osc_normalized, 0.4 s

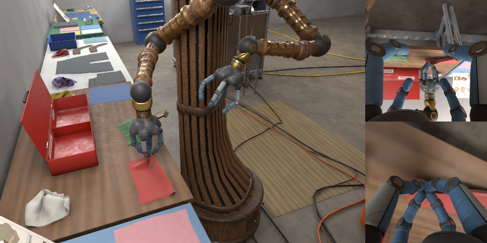R -130 -564 902, 0 0 -100, 41 -91 0, 7, tips 0 -15 176, 11 -2 174, -2 11 174, -12 1 174. L 57 -294 1049, -36 -45 -82, 91 1 -40, 100, tips 0 60 179, 60 0 179, 0 -59 179, -60 0 179. Base. Camera 443 -1317 1599, -41 76 -51, 89 45 -3

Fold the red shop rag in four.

[0.000, -0.113, 0.094, -0.006, 0.007, 0.355, 1.00, 0.000, 0.000, 0.000, 0.000, 0.000, 0.000, 0.000, 0.000, 0.000, 0.000, 0.000, 0.000, 0.000, 0.000, 0.000, 0.000, 0.000, 0.000, -0.02, 0.000, 0.000, 0.000, 0.000, 0.000, 0.000, 0.000, 0.000, 0.000, 0.000, 0.000, 0.000, 0.000, 0.000, 0.000]
